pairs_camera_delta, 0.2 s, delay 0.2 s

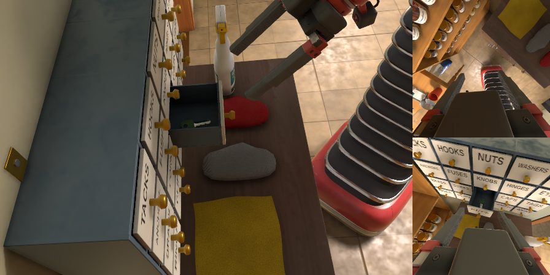R 58 -99 505, -65 52 55, -20 -82 54, 80. L 367 62 505, 9 53 84, -72 -55 42, 80. Camera 834, -9 -53 -84

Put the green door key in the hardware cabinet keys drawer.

R: position x=+20 y=-5 z=+1 rotation rx=-0.1 ry=-1.2 rz=+1.5 | L: position x=+0 y=+0 z=+0 rotation rx=-0.1 ry=+0.0 rz=+0.1
